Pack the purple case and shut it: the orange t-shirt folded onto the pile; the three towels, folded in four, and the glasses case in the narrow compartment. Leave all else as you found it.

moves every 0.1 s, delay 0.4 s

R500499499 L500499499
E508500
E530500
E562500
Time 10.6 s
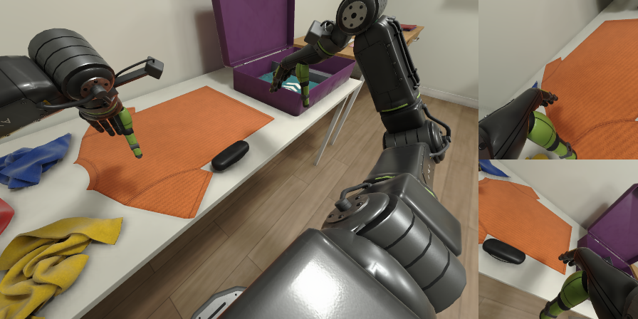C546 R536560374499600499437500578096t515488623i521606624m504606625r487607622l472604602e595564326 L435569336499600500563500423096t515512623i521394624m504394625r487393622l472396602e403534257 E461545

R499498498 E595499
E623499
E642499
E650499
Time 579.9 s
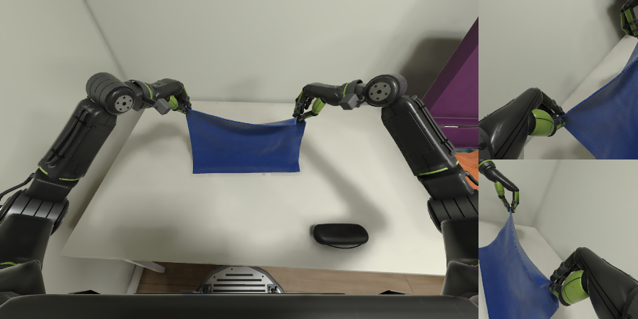C552 R547591368464592515445466576000t516531624i522547625m505545625r488547622l472549609e611586283 L458586370516593534460538416000t516458625i522443627m504456624r488453622l472451609e397590286 E500552

R500480481 L499480481
R500482481 L500481481
R499483480 L500483480499502500500
R499485479 L499485479499504501500
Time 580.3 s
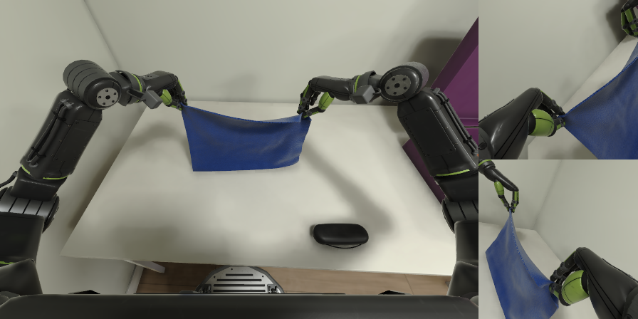C552 R547582361464592515445466576000t516531624i522547625m505545625r488547622l472549609e615583281 L458577363516593534460538416000t516458625i522443627m504456624r488453622l472451609e394587286 E500552

R499486478 L499486478499505501500
R500488477 L499487478499507501500
R500490477500500500500 L500489478498507500500
R500491479 L499491480498506500500
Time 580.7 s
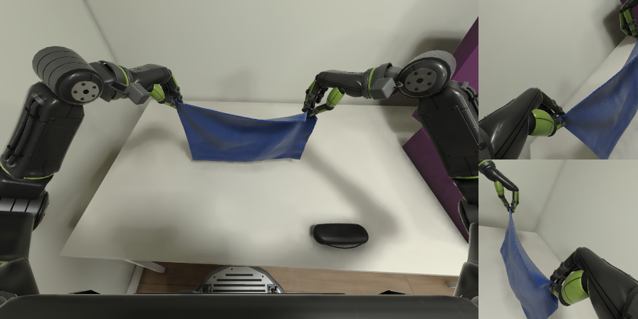C552 R547575353464592515445466576000t516531624i522547625m505545625r488547622l472549609e618580279 L458570355517593533459537417000t516458625i522443627m504456624r488453622l472451609e392583286 E500552

R500493484 L499493484499505500500
R500496488 L499495488499504501500
R500498493 L500497493
R499498497 L500498497500501500500
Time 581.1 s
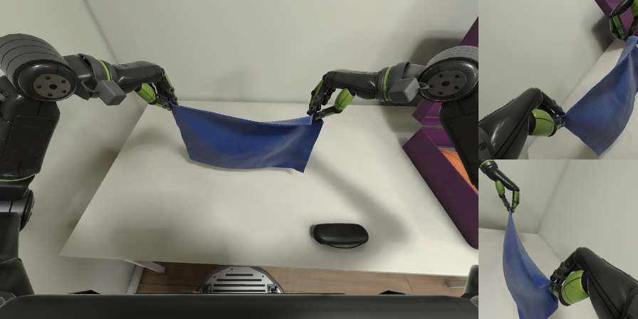C552 R547570344464592515445466576000t516531624i522547625m505545625r488547622l472549609e622577275 L458566346519594530451535420000t516458625i522443627m504456624r488453622l472451609e389580284 E500552

hold
hold
hold
R500499499 L500499499
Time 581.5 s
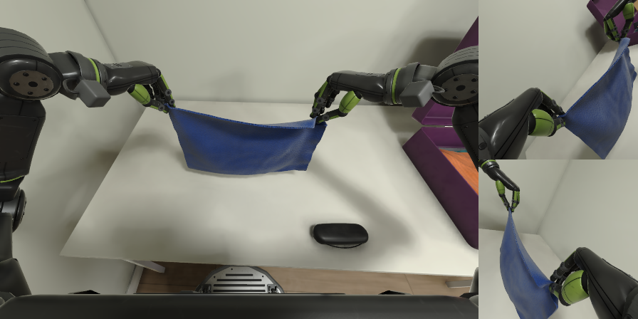C552 R547569340464592515445466576000t516531624i522547625m505545625r488547622l472549609e624576272 L458564342519594528447534422000t517458625i522443627m504456624r488453622l472451609e387579283 E500552

hold
hold
hold
hold
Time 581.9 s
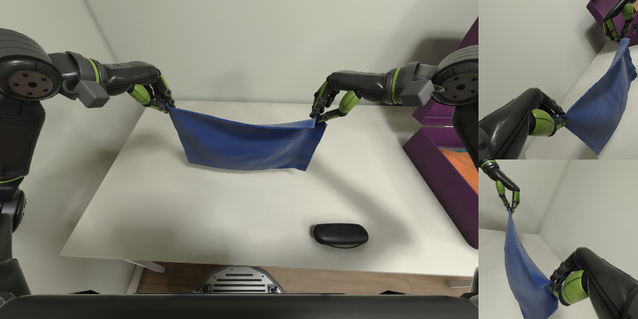C552 R547569340464592515445466576000t516531624i522547625m505545625r488547622l472549609e624576272 L458564342519594528447534422000t517458625i522443627m504456624r488453622l472451609e387579283 E500552

hold
hold
hold
hold
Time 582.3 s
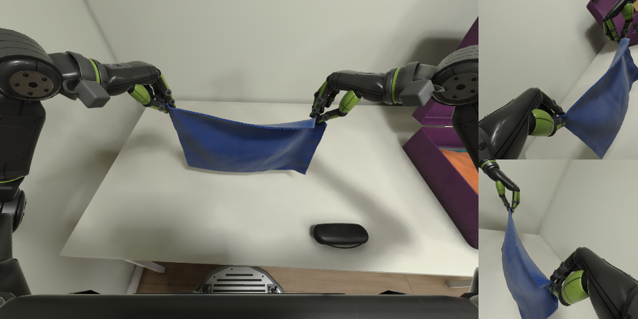C552 R547569340464592515445466576000t516531624i522547625m505545625r488547622l472549609e624576272 L458564342519594528447534422000t517458625i522443627m504456624r488453622l472451609e387579283 E500552

hold
hold
hold
hold
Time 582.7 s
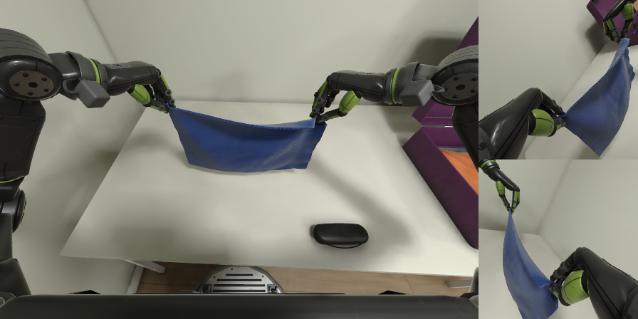C552 R547569340464592515445466576000t516531624i522547625m505545625r488547622l472549609e624576272 L458564342519594528447534422000t517458625i522443627m504456624r488453622l472451609e387579283 E500552

hold
hold
hold
hold
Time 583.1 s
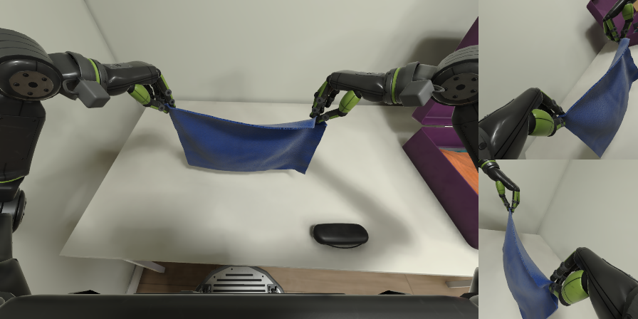C552 R547569340464592515445466576000t516531624i522547625m505545625r488547622l472549609e624576272 L458564342519594528447534422000t517458625i522443627m504456624r488453622l472451609e387579283 E500552

hold
hold
hold
hold
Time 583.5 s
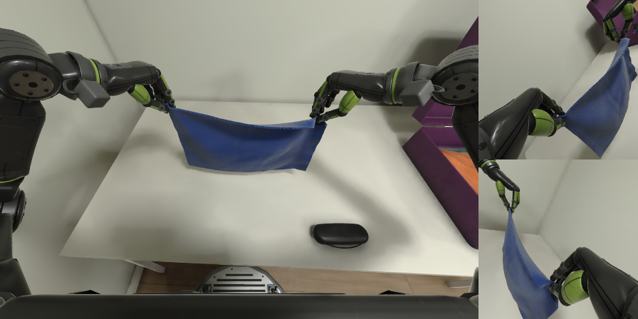C552 R547569340464592515445466576000t516531624i522547625m505545625r488547622l472549609e624576272 L458564342519594528447534422000t517458625i522443627m504456624r488453622l472451609e387579283 E500552

hold
hold
hold
hold
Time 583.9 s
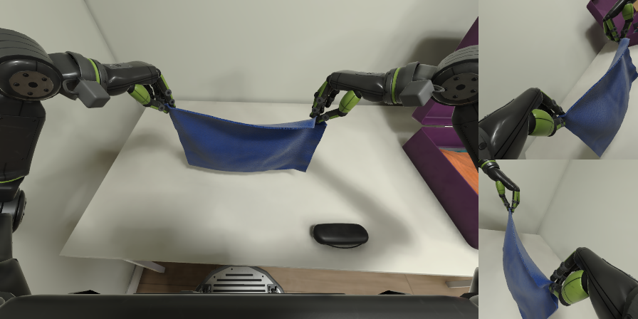C552 R547569340464592515445466576000t516531624i522547625m505545625r488547622l472549609e624576272 L458564342519594528447534422000t516458625i522443627m504456624r488453622l472451609e387579283 E500552

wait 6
R500503499 L500503499
R500508500 L500507499501499499500
R500512501 L499511501502499499500
R500513502 L499512502502499499500
R500514505 L500513505501498499500
R500513509 L500512508501498499500
R500511513 L500510513501498499500
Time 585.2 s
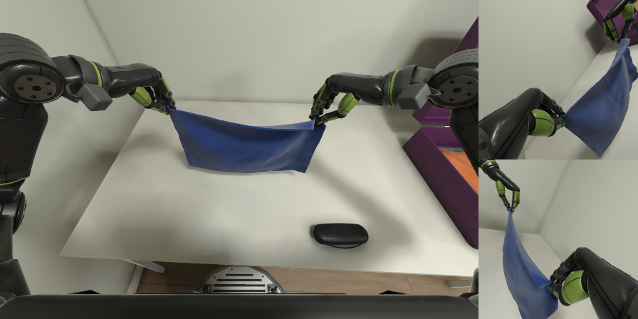C552 R547571340464592515445466576000t516531624i522547625m505545625r488547622l472549609e624576271 L458566342520594529447535422000t516458625i522443627m504456624r488453622l472451609e387580282 E500552

R500509516 L500509517500498500500
R500509518 L501508517500498500500
R500509517 L500508516501497500500
R500508516 L500509516501497500500
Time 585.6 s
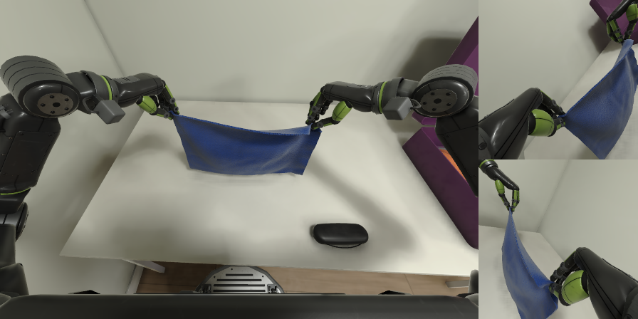C552 R547577343464592515445466576000t516531624i522547625m505545625r488547622l472549609e623579271 L458571345520593531450537422000t516458625i522443627m504456624r488453622l472451609e387584279 E500552

R500507516 L500508516500498500500
R500508516 L500508516500498500500
R500509516 L500509516500497500500
R500509515 L500510515
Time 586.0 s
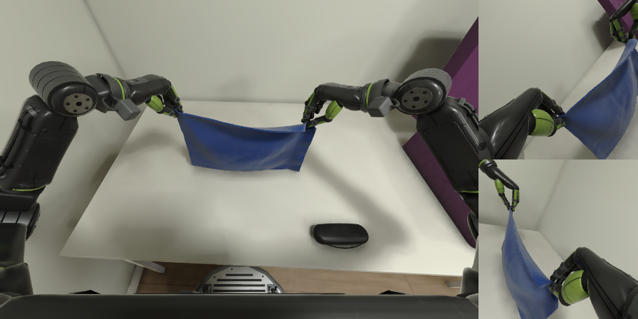C552 R547582350463592515445466576000t516531624i522547625m505545625r488547622l472549609e620582274 L458576353519593532453537420000t516458625i522443627m504456624r488453622l472451609e389586281 E500552

R500509515 L500510515501498500500
R499509514 L500511514501498500500
R499510514 L500511514500498500500
R500509513 L500510512
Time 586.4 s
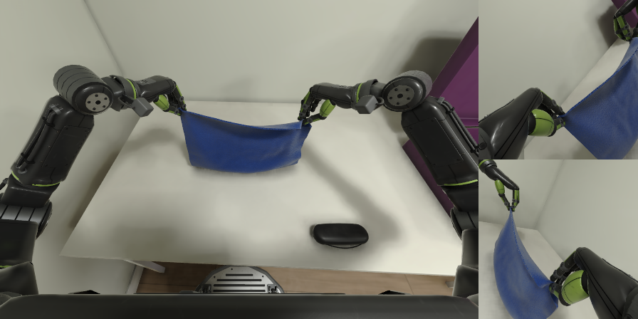C552 R547585357464592515445466576000t516531624i522547625m505545625r488547622l472549609e617584278 L458579359518593532455537419000t516458625i522443627m504456624r488453622l472451609e392588283 E500552

R501508512 L500509511501499500500
R500506508 L500507508501499500500
R499505505 L500505505500499500500
R500502502 L500502502
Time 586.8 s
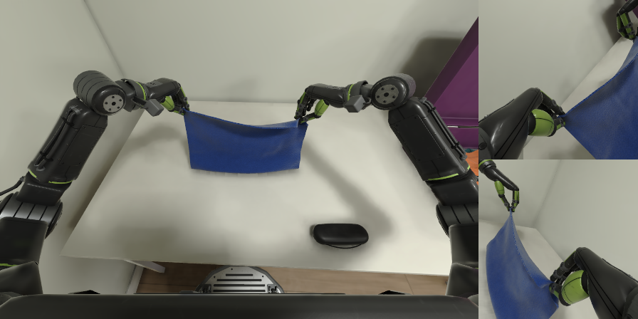C552 R547591364464592515445466576000t516531624i522547625m505545625r488547622l472549609e613586281 L458585367518593533458537417000t516457625i522443627m504456624r488453622l472451609e395590285 E500552

hold
hold
hold
hold
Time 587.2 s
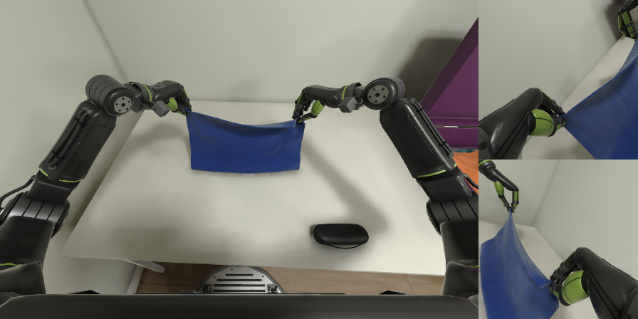C552 R547594368463592515446466577000t516531624i522547625m505545625r488547622l472549609e611587283 L458588371517593533458537417000t516457625i522443627m504456624r488453622l472451609e397591285 E500552

hold
hold
hold
hold
